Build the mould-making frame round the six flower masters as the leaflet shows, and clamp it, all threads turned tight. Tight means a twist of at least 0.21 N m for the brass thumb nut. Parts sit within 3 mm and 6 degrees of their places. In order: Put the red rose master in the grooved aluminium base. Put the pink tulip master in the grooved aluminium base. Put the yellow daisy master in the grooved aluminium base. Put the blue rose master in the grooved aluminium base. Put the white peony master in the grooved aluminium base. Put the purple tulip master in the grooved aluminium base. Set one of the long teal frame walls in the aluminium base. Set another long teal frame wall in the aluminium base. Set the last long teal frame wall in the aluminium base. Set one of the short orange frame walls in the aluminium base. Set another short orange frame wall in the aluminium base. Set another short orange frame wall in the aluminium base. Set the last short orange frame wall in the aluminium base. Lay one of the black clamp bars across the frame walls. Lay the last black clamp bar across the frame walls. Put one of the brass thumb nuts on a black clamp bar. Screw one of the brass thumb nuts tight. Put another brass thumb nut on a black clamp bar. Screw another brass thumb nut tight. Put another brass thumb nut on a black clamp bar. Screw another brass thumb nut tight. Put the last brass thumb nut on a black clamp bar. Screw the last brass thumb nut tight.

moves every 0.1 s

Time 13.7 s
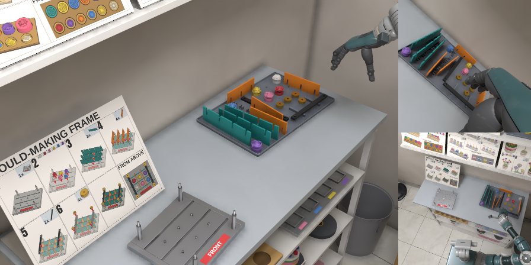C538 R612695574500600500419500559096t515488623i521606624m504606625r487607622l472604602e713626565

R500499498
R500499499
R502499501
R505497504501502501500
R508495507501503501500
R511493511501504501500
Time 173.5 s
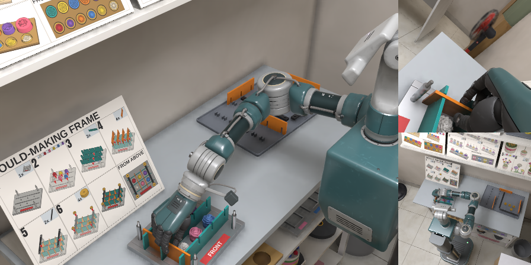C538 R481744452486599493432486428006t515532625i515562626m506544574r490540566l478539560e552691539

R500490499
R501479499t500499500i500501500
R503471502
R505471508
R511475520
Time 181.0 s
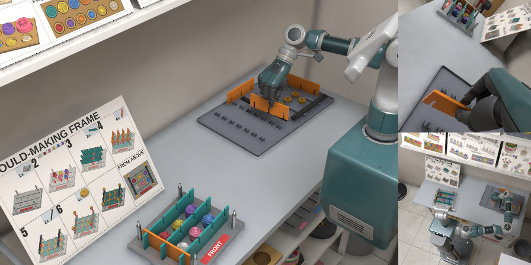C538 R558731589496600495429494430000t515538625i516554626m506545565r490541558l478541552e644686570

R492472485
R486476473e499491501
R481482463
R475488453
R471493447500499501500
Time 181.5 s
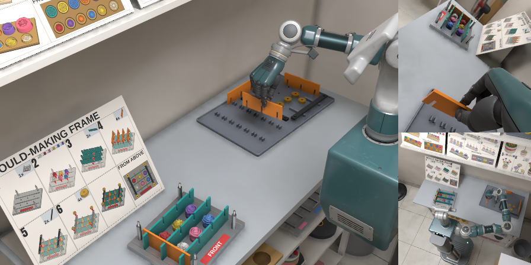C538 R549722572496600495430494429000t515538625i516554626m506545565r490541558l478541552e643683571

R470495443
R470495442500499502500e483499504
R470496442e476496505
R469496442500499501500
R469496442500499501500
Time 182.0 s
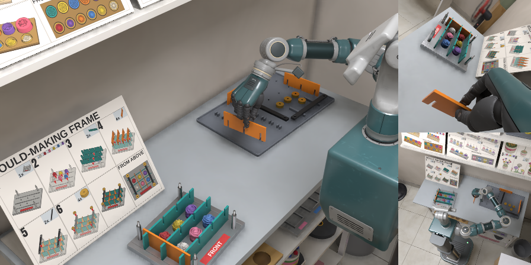C538 R533720543495600496431493428000t515538625i516554626m506545565r490541558l478541552e631682573

R469495442
R470496442500499501500e459495502
R470496442500499501500e454493499
R469495442500499502500e452491496
R469496442
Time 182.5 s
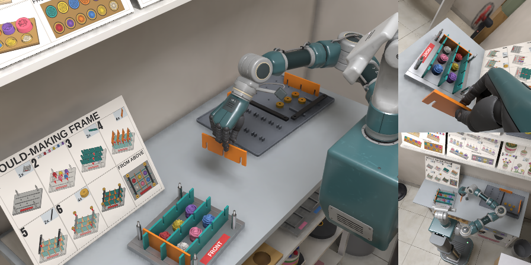C538 R517718514494600495432492427000t515538625i516554626m506545565r490541558l478541552e608679573

R470496443
R470496443500499501500
R469496442e446488480
R469496442500499502500
R470497444
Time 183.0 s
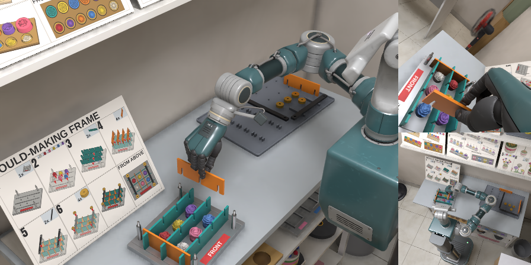C538 R501716485493600495434492426000t515538625i516554626m506545565r490541558l478541552e580673564

R472499446500499502500
R475504451e459496470
R479510458
R486518472
R492524485
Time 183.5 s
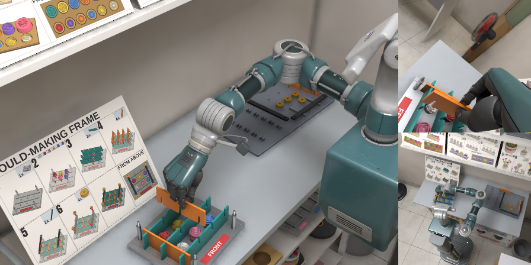C538 R490722465492600496434491425000t515538625i516554626m506545565r490541558l478541552e560673550

R497524495
R500519498
R501512499
hold
hold
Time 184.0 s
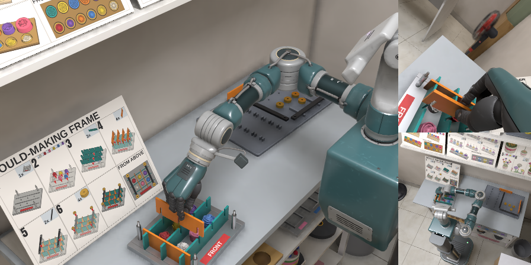C538 R489729464491600495434491425000t515538625i516554626m506545565r490541558l478541552e559678549

hold
hold
hold
R501500500
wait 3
R501504498501500500500
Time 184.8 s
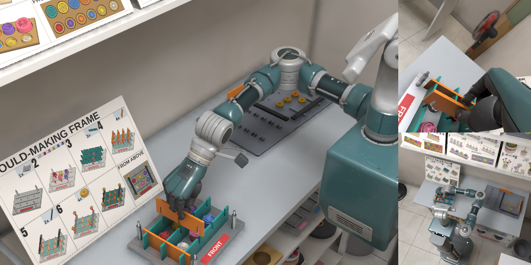C538 R489729464491600495434491425000t515538625i516554626m506545565r490541558l478541552e559678549

R501507497
R501508497501500500500
R500507498
R500507499
R501507499
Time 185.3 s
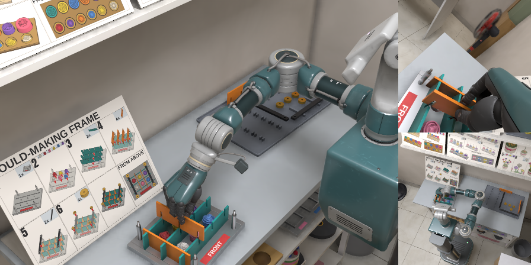C538 R489732464491600496434492425000t515538625i516554626m506545565r490541558l478541552e558680548

R501508499e500501500
R501509499
R500509499
R501509499
R501508499
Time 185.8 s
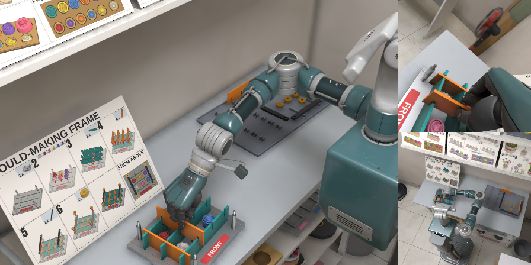C538 R489737464491600496434492425000t515538625i516554626m506545565r490541558l478541552e558681548

R501507499
R500507499
R500508499
R500510498
R501511498
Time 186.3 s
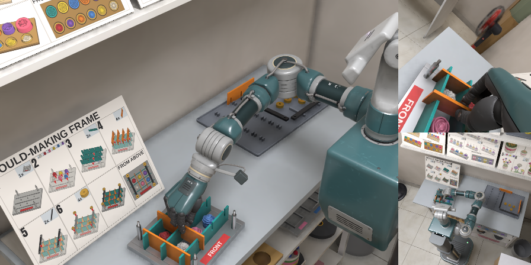C538 R489741464491600496434492425000t515538625i516554626m506545565r490541558l478541552e558684548

R501510499
R500507499
R500504499
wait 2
R501501499t501505499i501496499
Rt501500500i500499500
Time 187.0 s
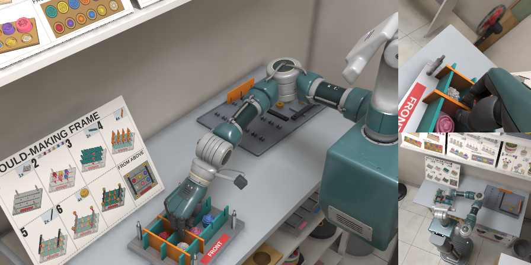C538 R489744464491600496434492425000t515538625i516554626m506545565r490541558l478541552e558686548

Rt500499500i500501500
Rt500498500i500501500
Rt500498500i500502500
Rt500497500i499503500
Rt500495499i499506499m500500502r500500502l500499502
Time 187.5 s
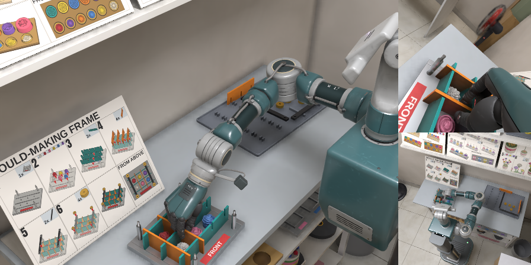C538 R489745464491600496434492425001t515535625i516557626m507545565r490541558l478541552e558686548

Rt500497499m500501504r500499504l500499504
Rt500498500m500499506l500499503
Rm500500504
Rr500500502l500500502
Rm500500502
Rr500500502
Rr500500502l501500502
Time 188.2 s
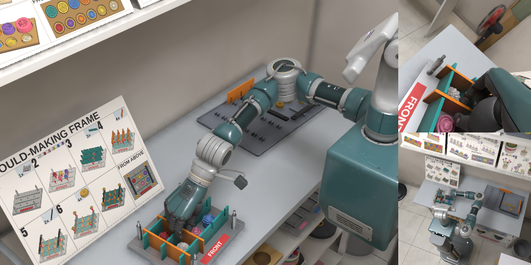C538 R489745464491600496434492425006t515532625i515562625m507544572r490540564l478540558e558686548

Rm500500501r500500502
R500494499r500500502
R500484499m500499501l500499501
R501475502t500499500i500501500
R503469506m499499501
R506472517
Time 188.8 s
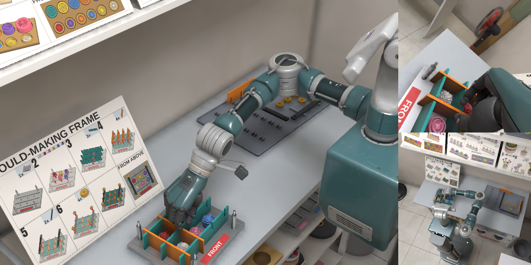C538 R490736465491600497434492425007t515531625i515562625m506544574r490540566l478539560e559681549

R509479531
R511488542500507499500e530490525
R512494546500518499500e533488525
R514498550500524499500e539490526
R516500555500522500500e543496525
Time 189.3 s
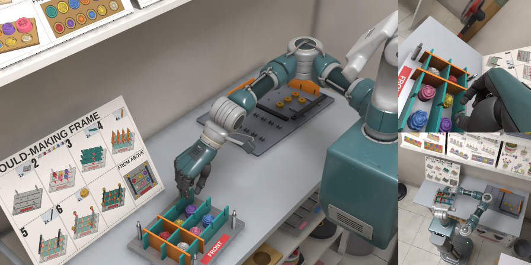C538 R495729486491600498420492440007t514531625i516562625m506543574r490540566l478539560e575676561

R516501560500519500500e547499524
R516500561500518500500e548498521
R516501561500518499500
R516500561500518499500
R516501561500518499500
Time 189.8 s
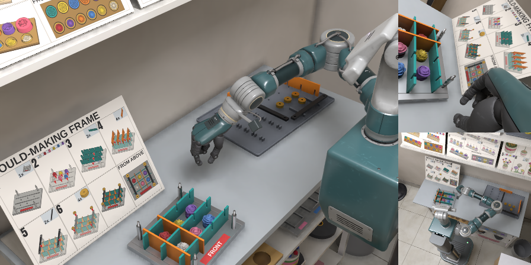C538 R504730518491600500405492470007t514531625i516562625m506543574r490540566l478539560e599676571

R517501562500518499500
R516501562500518500500e540500505
R516501561500518500500e537498503
R516500561500518500500
R516500561500518499500
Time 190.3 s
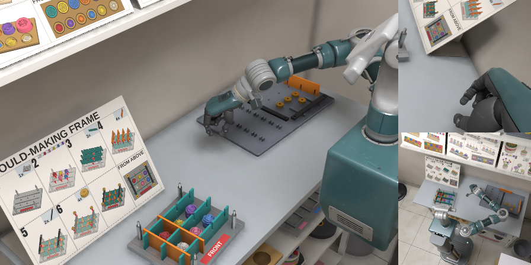C538 R512730551492600501400492502007t514531625i516562625m506543574r490540566l478539560e619676574

R516500561500518499500
R516500561500518499500
R517500562500518500500e518499498
R517501562501518500500
R516500562501518500500
